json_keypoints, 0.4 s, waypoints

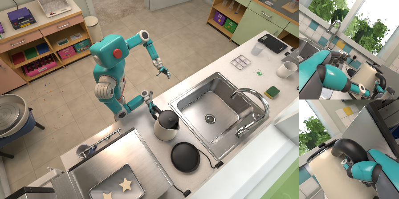R 344 -137 147, 95 -31 9, -32 -94 15, 0, tips 23 43 67, 14 26 49, 3 24 48, -7 22 45, -15 22 44. L 331 105 196, -12 -99 11, -98 10 -17, 63, tips 10 8 81, 14 -69 82, 3 -70 83, -8 -70 80, -18 -68 68. Camera 350 -578 1065, -8 49 -87, 99 17 1
{"right": {"points": [229.8, -100.4, 137.2, 346.8, -127.7, 146.0, 340.5, -146.4, 149.0], "thumb": [23.4, 43.1, 66.9], "index": [13.7, 25.8, 49.0], "middle": [3.4, 24.5, 48.2], "ring": [-6.6, 21.7, 45.3], "little": [-15.5, 21.7, 44.3]}, "left": {"points": [345.7, 223.1, 182.6, 290.0, 109.0, 188.7, 371.7, 100.5, 203.2], "thumb": [9.7, 7.8, 81.3], "index": [14.3, -69.0, 82.1], "middle": [2.8, -69.9, 82.9], "ring": [-8.1, -70.5, 80.4], "little": [-17.9, -67.9, 68.0]}}

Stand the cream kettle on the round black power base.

{"right": {"points": [229.6, -100.6, 171.0, 346.5, -126.4, 184.1, 340.2, -145.1, 187.7], "thumb": [21.8, 43.2, 67.1], "index": [12.7, 30.9, 36.2], "middle": [3.4, 30.0, 37.6], "ring": [-6.5, 29.4, 33.9], "little": [-15.4, 28.0, 31.2]}, "left": {"points": [343.9, 222.6, 183.0, 288.7, 108.3, 189.1, 370.4, 100.1, 203.9], "thumb": [10.4, 6.7, 81.6], "index": [14.7, -68.6, 82.3], "middle": [2.2, -69.7, 82.4], "ring": [-8.0, -70.3, 80.1], "little": [-18.7, -68.4, 68.1]}}
